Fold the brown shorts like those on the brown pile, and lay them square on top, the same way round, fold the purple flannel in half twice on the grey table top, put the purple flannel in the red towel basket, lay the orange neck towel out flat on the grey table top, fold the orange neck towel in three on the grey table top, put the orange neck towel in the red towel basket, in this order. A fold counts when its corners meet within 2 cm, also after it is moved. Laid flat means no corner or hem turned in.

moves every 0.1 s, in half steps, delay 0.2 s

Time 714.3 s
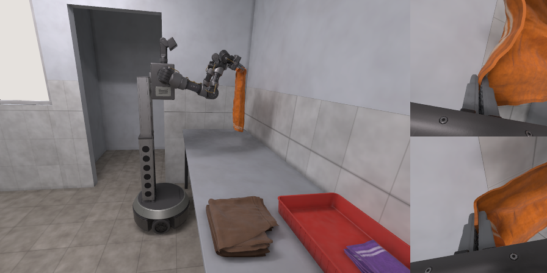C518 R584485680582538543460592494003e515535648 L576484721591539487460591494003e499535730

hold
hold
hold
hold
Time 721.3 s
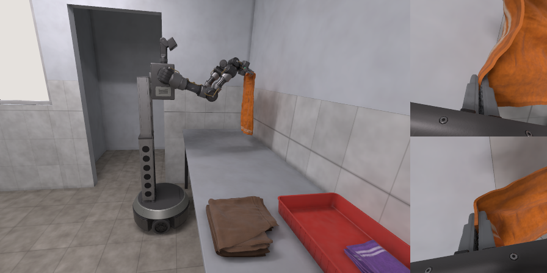C518 R605493683585530544469595496003e515537647 L597492724594531487469595496003e499538731

R537514503500500492500 L536516505500500492500e501502504
R536512505500500492500 L536514505500500492500e503498516
R536514505500500492500 L536514507501498494500
R536514507500500492500 L536514507501500494500
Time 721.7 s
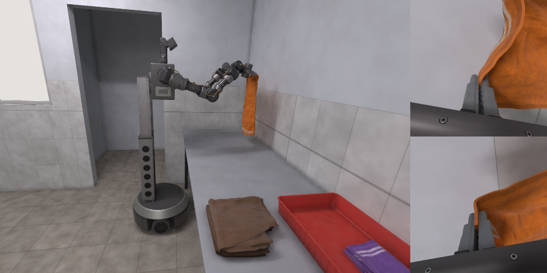C518 R613496684586526544473596496003e516538642 L604495725596526487473596496003e498538731

R536516507501500494500 L536516505502500491500
R533514503503500493500 L533516503502500491500
R531514504502500491500 L531516504500500492500
R527516505502500491500 L527514503500500492500
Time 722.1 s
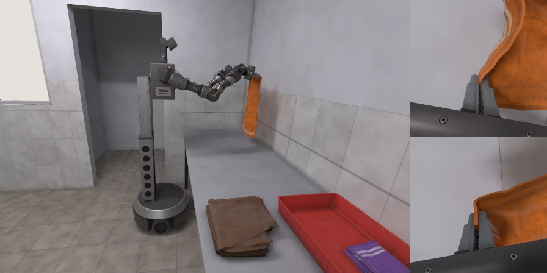C518 R620499685587522544478597496003e518537639 L612499726597522488478597497003e499537734

R525516503500500492500 L524516505500500492500
R519516502501500494500 L519518504501500494500
R515518501501500494500 L515520503501500494500
R509520502501500494500 L508520500501500494500
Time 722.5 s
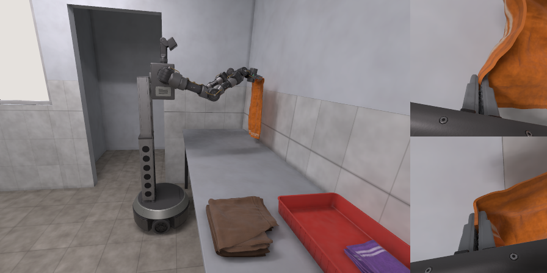C518 R625502686588517544483598497003e518537637 L617502727598517488482598497003e499537736

R504522501501500494500 L504520499501500494500
R498522500 L498522500
R496524499 L496526499500500500500
R492528500500500500500 L492528500
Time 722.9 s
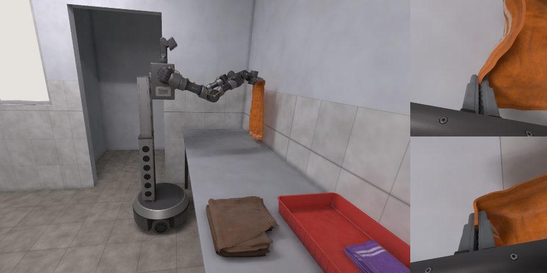C518 R627507686589514544486599498003e518539636 L619506727598514488486599498003e499539736

R490530500 L492528500
R489528498500500502500 L489530498500500502500
R487528498 L487528498
R485524497498500502500 L483524497501500504500e488524490
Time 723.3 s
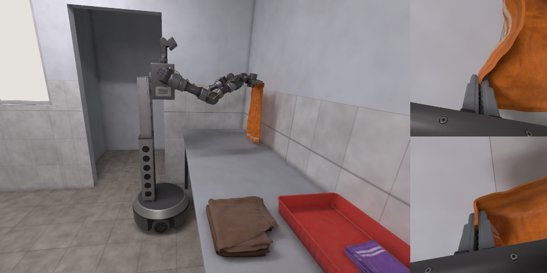C518 R626512686589514544486599498003e516543636 L618512727598514488485599497003e497543736

R479524498499500504500 L481524498499500504500
R475522497499500506500 L474520495499500506500e485526499
R469520496499500506500 L469522496499500506500e484530513
R464520495499500506500 L464520495499500506500e482532514
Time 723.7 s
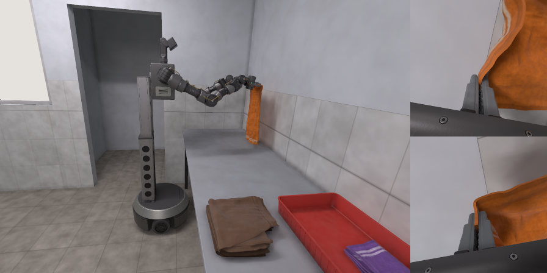C518 R623517686588516544483598498003e514548635 L615517727598517488483598497003e495547735

R460520496499500506500 L462522495499500506500
R460522496499500506500e477534507 L460520496499500506500
R460524494499500506500 L460522494499500506500
R460524494499500506500 L460524492499500506500
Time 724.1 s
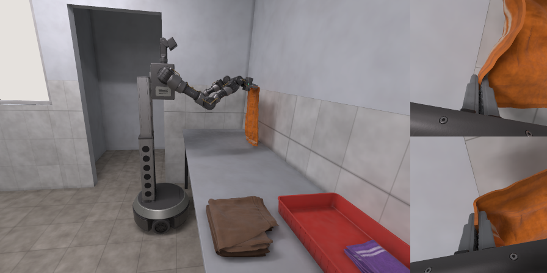C518 R616521685587521544479598497003e511554635 L608521726597521488478598497003e492553737

R460528494499500506500 L460526494499500506500
R458528494499500506500 L458528494499500506500
R458530494499500506500 L456530495499500506500
R458530494499500506500 L458530494499500506500
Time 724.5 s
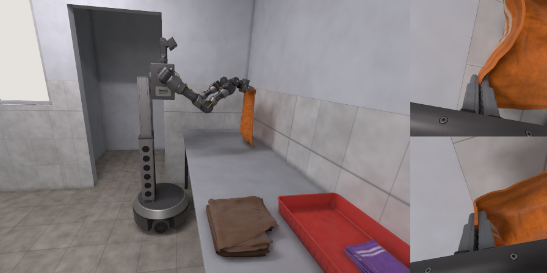C518 R608526683586524544475597497003e506560635 L600526724596525488474597496003e487560736

R460530494499500506500 L460530494500500508500
R464526495499500506500 L464526495499500506500
R471522496499500506500 L471520496499500504500
R479514496 L481514498499500504500
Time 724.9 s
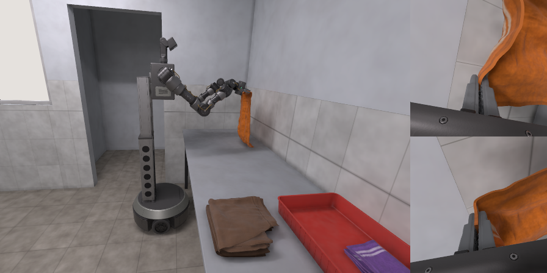C518 R600532682585528544471596496003e501567635 L592532723595529488470595496003e482566736

R485508499 L487508498
L493506497
R498504500
hold
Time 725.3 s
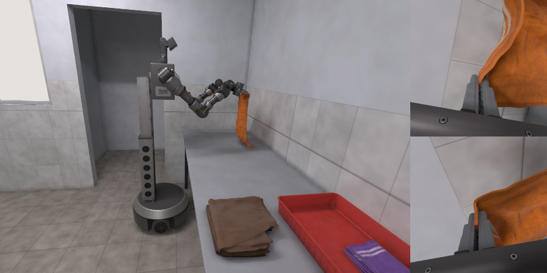C518 R596535682585530544469595496003e498570635 L588534723594531488468595495003e479569735

R500500500500500502500
hold
hold
hold
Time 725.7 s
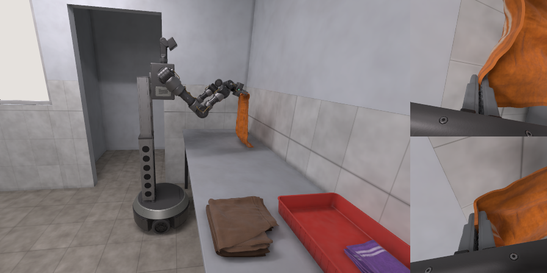C518 R596535681585530544468595496003e497570635 L588535722594531488468595495003e479570735

hold
hold
hold
hold
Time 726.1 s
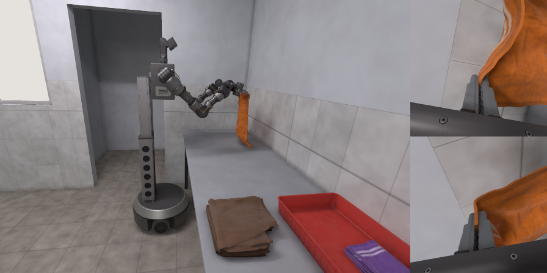C518 R596535682585530544468595496003e498570636 L588534723594531488468595495003e479570735

hold
hold
hold
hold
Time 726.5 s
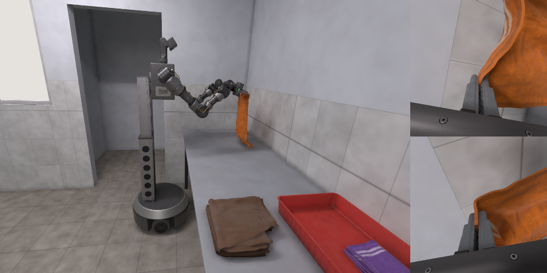C518 R596535682585530544468595496003e498570636 L588534722594531488468595495003e479570735

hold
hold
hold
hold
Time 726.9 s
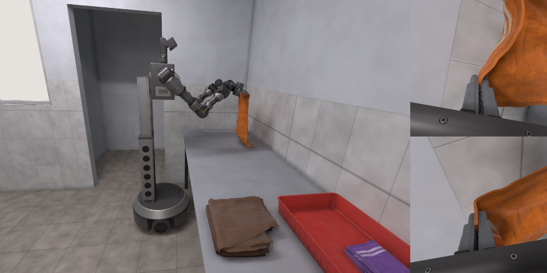C518 R596535682585530544468595496003e498570636 L588534722594531488468595495003e479570735

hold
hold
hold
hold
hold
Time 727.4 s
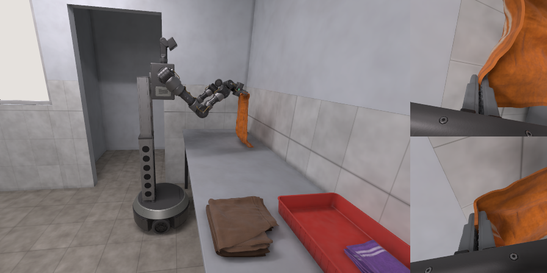C518 R596535682585530544468595496003e498570636 L588534722594531488468595495003e479570735

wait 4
R494506499 L494504499
R487512498498500502500 L487510498500500502500
R474524495e475522507 L473522495498500502500e478522492
R464532491499500504500e465530507 L462534491499500504500e468530492
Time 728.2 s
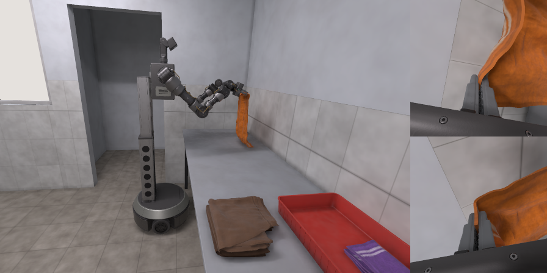C518 R596536682585531544468595496003e497570636 L587535722594531488468595495003e479570735

R451546490499500506500 L451546490499500504500
R446550486499500506500 L445550489499500506500
R443556489499500506500 L442554487499500506500
R445556489499500506500 L442554487499500506500
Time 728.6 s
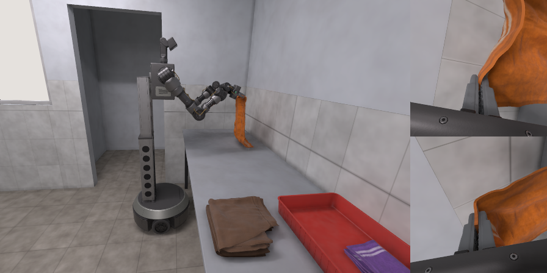C518 R588543680584533543465594495003e491575636 L580542721593534488466594495003e473575735

R445556489499500506500 L444554487499500506500
R445556489499498506500 L443554489499500506500
R445554489499500506500 L442554487499500506500
R445554489499500506500e438532496 L443554489499500506500e449530521
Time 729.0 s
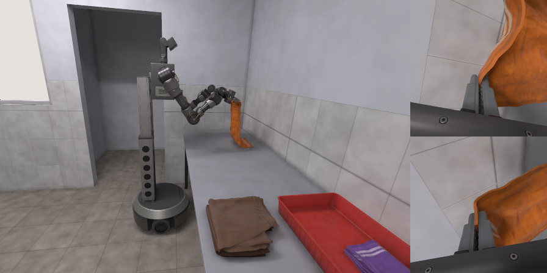C518 R578554677582537543462592495003e481584635 L569552718592537488462592494003e463583738

R445554489499500506500 L445552489499500506500e451528520
R445554489499500506500 L444552487499500506500e454524526
R445554489499500506500 L445552489499500506500e457520539
R445554491499500506500 L447552488499500506500e459516537
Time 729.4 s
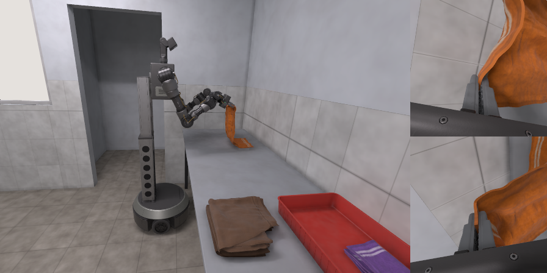C518 R567564675581540543458591494003e469590633 L558563716590541487458591494003e453589743

R447556490499500506500 L447554488500500508500e460514533
R447554490499500506500 L445554489500500508500e460514526
R447554488499500506500 L445552489499500506500
R447552490499500506500 L447552490499500506500
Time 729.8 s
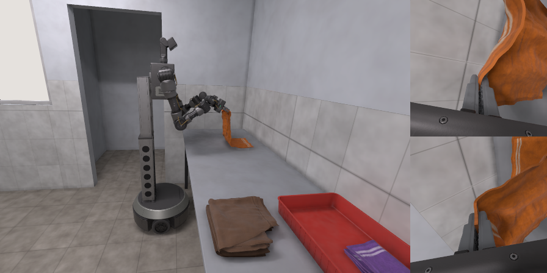C518 R556575673579543543455589494003e456595629 L547573714589544487454589493003e445592750

R445554491497500507500 L447552490499500506500
R447552490499500506500e427508492 L447552490499500506500
R445554491499500506500e424506495 L445552491
R447554490e424504495 L445552491499500504500
